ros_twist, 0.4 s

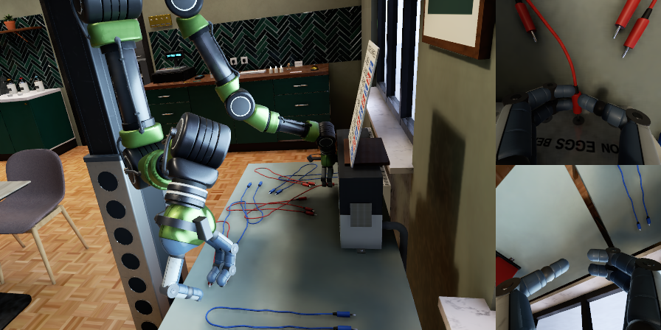R 314 -539 298, 16 -5 -99, 47 88 2, 24, tips 0 -21 129, 12 20 130, -12 20 131. L 483 402 30, -2 -12 -99, 15 98 -13, 3, tips 0 8 126, 12 -13 129, -12 -13 132. Base. Camera 512 -963 679, -23 90 -36, 97 21 -11

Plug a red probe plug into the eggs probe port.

right_twist: {linear: {x: 0.008, y: 0.002, z: -0.001}, angular: {x: 0.00, y: 0.01, z: 0.00}}
right_gripper: {position: 0.025}
right_thumb: {thumb_x: 0.000, thumb_y: 0.000, thumb_z: 0.000}
right_index: {index_x: 0.000, index_y: 0.000, index_z: 0.000}
right_middle: {middle_x: 0.000, middle_y: 0.000, middle_z: 0.000}
left_twist: {linear: {x: -0.025, y: 0.001, z: -0.003}, angular: {x: 0.00, y: 0.01, z: 0.00}}
left_gripper: {position: 0.000}
left_thumb: {thumb_x: 0.000, thumb_y: 0.000, thumb_z: 0.000}
left_index: {index_x: 0.000, index_y: 0.000, index_z: 0.000}
left_middle: {middle_x: 0.000, middle_y: 0.000, middle_z: 0.000}
cmd_vel: {linear: {x: 0.002, y: 0.000}, angular: {z: -0.007}}
